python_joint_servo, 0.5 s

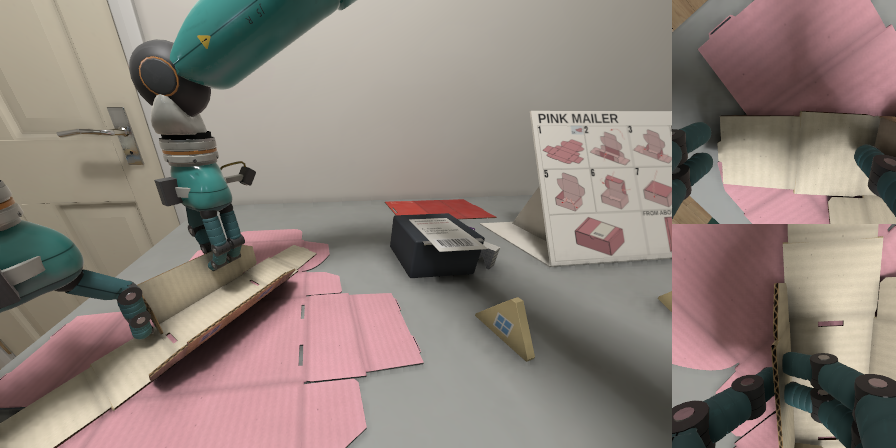R joints 108 47 -111 89 -75 57 46, 510 -143 854, 2 0 -100, -98 -20 -2, 0, tips 0 -9 144, 12 6 143, -12 6 144. L joints 90 34 -82 92 -97 78 -1, 449 22 834, 0 0 -100, 20 -98 0, 99, tips 0 58 146, 12 -58 147, -12 -58 147. Torso joints 468. Base. Head -45 25. Camera 172 -65 1050, 64 -64 -42, -71 -71 0
right.servo_j([1.884, 0.825, -1.939, 1.561, -1.316, 0.996, 0.801])
right.gripper.move(0.000)
right.move_thumb(0.000, -0.009, 0.144)
right.move_index(0.012, 0.006, 0.143)
right.move_middle(-0.012, 0.006, 0.144)
left.servo_j([1.568, 0.592, -1.437, 1.601, -1.696, 1.366, -0.022])
left.gripper.move(0.099)
left.move_thumb(0.000, 0.058, 0.146)
left.move_index(0.012, -0.058, 0.147)
left.move_middle(-0.012, -0.058, 0.147)
torso.move(0.468)
base.move(0.000, 0.000, 0.000)
head.move(-0.785, 0.437)

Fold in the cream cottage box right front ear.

right.servo_j([1.872, 0.817, -1.942, 1.552, -1.314, 0.994, 0.797])
right.move_thumb(0.000, 0.008, 0.135)
right.move_index(0.012, -0.005, 0.139)
right.move_middle(-0.012, -0.005, 0.140)
left.servo_j([1.589, 0.523, -1.431, 1.532, -1.689, 1.377, -0.023])
left.gripper.move(0.101)
left.move_thumb(0.000, 0.060, 0.145)
